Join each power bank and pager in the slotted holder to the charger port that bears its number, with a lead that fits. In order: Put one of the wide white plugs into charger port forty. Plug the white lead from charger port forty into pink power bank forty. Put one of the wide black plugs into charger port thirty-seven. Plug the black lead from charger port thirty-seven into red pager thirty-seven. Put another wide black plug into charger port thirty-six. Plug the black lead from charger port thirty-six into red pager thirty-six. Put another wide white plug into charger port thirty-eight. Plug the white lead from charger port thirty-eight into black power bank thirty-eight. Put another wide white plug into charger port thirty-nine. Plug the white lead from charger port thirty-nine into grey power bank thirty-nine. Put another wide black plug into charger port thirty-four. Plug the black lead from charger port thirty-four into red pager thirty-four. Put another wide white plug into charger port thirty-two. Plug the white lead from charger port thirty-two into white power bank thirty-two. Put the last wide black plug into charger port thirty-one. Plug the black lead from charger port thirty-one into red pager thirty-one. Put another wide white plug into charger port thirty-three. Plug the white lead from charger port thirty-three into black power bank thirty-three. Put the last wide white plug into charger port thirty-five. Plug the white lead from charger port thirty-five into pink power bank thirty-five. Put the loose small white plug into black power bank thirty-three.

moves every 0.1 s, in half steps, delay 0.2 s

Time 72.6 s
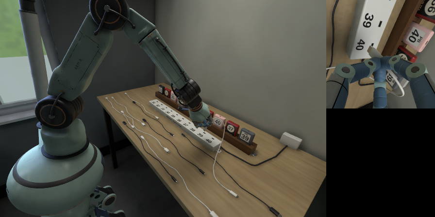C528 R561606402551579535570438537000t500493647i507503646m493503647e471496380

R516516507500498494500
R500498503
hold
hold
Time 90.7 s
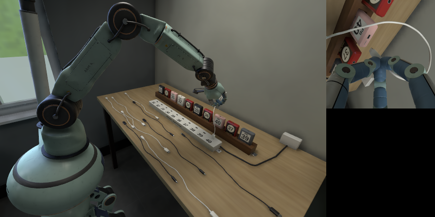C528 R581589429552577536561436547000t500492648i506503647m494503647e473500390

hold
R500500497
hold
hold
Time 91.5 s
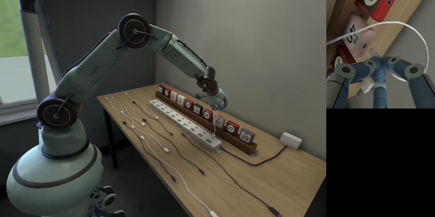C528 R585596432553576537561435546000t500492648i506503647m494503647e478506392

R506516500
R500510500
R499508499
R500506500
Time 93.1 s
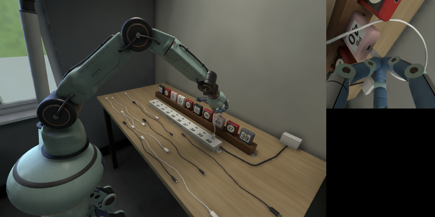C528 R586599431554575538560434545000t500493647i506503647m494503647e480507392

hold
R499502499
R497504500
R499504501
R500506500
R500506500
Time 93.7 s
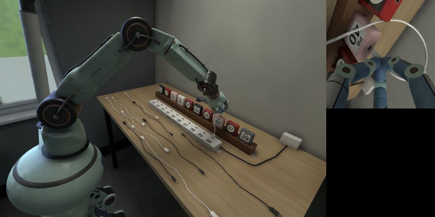C528 R586600431554575538560434545000t500493647i506503647m494503647e480507392

R500504500
hold
hold
R500504500
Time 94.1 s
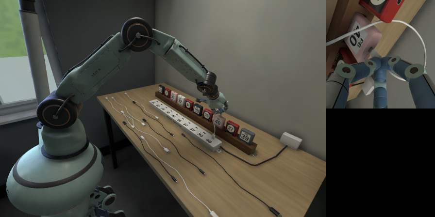C528 R586600431554575538560434545000t500493647i506503647m494503647e480508392

R499506499
R499510499
R499514499
R497518497
R497520497
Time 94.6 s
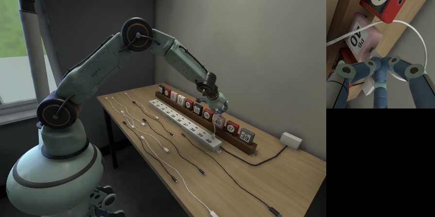C528 R586601431554575538560434545000t500493647i506504647m493504647e480508392

R499522499m509494495
R501524499i491493495
R500522497
R500526497
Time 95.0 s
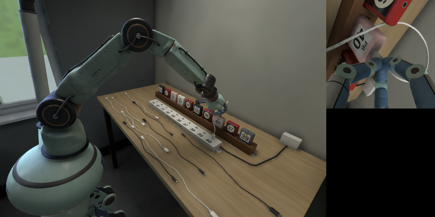C528 R585603431554575538560434545000t500494647i507506648m493506647e481508391

R500524500
R497524503
R500522506
R503522506
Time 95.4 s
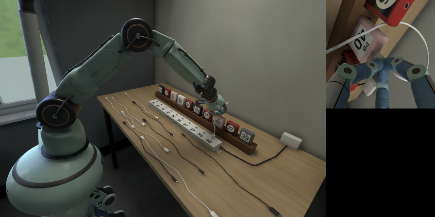C528 R585603430555574538559433545001t500496646i507508648m493508648e481508391

R503518503
R503514500
R503506500
R504498501
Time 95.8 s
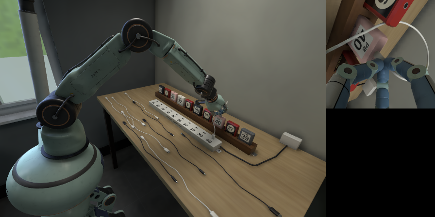C528 R585603431555574538560433545001t500496646i507508648m493508648e481508392

R504496501
R503494503
hold
hold
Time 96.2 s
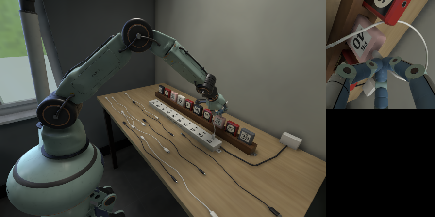C528 R586602431554575538560434545000t500495646i506505648m494505647e481508392

R500500500t500507496i490493493m510494494
R499502499t500508496i489493493m511493494
Rt500509495i488492492m512493492
Rt500506497i491494495m508495495
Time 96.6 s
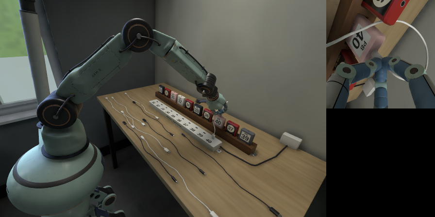C528 R586602431554575538560434545000t500494647i506505648m494504647e481508392

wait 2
Rm508494495
Rt500504498i493494495m507495496
Rt500499499i498498497m501498498
Rt500493500i505501499m495502499
Rt500492500i507503499m493503499
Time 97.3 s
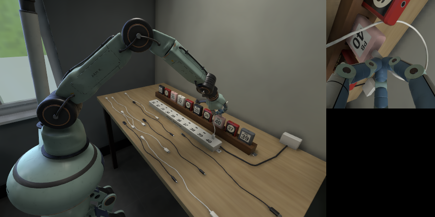C528 R586602431554575538560434545000t500494647i506505648m494504647e481508392

hold
hold
hold
hold
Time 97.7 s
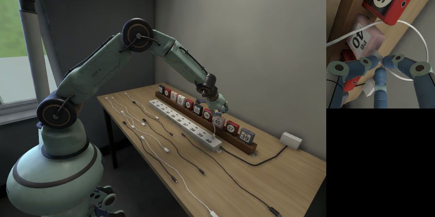C528 R586602431554575538560434545011t500486647i512506646m488506646e481508392

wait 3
R497496497
R491490494
R487482490
R480472486
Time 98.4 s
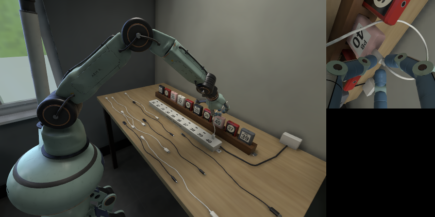C528 R585602431554575538560434545014t500485647i513507647m487507646e480508391

R473462482
R463448475
R454436466
R447434462
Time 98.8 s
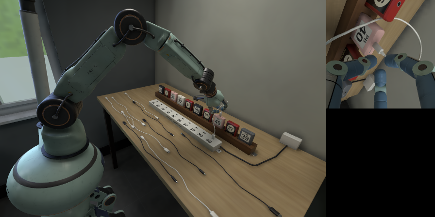C528 R579593426554575538560434545014t500485647i513507647m487507646e473500389

R442438459
R436448454
R430462448
R425476445
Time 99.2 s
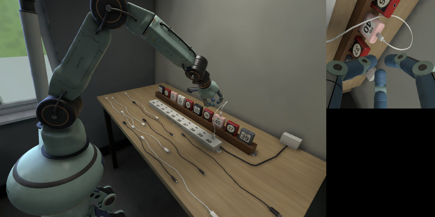C528 R567580418554575538560434545014t500485647i513507647m487507646e459488384

R425488443
R425496443
R425500443
R423500441
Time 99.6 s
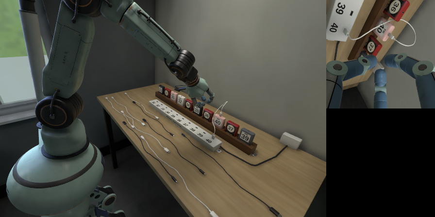C528 R550576406554575538560434545014t500485647i513507647m487507646e444481379

R422498443
R442500457
R470502479
R496502496
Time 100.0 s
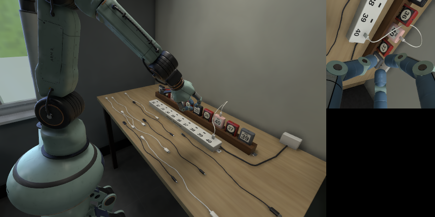C528 R536575395554575538560434545014t500485647i513507647m487507646e433478378

hold
hold
B495500500
B483501500
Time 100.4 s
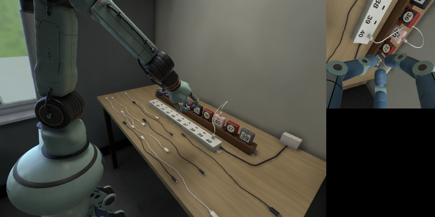C528 R534576394554575538560434545014t500485647i513507647m487507646e431477377

B470501500
R491496494 B464501500
B471501500
B485501500
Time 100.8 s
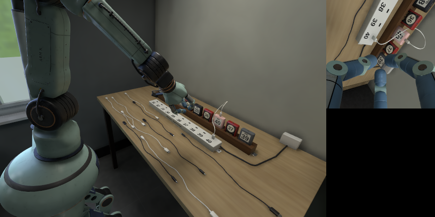C528 R525576388554575538560434545014t500485647i513507647m487507646e422477372

hold
hold
hold
hold
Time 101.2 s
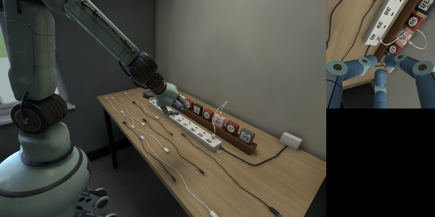C528 R522576386554575538560434545014t500485647i513507647m487507646e418477369

hold
hold
hold
R483508511502510513500
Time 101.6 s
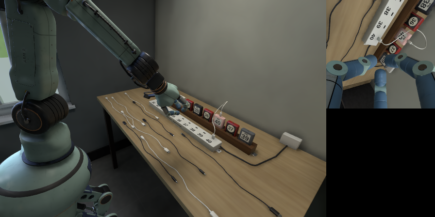C528 R522576386554575538560434545014t500485647i513507647m487507646e419477370

R465514524504520524500
R459516530506522528500
R461518531506522531500
R462520530506524531500
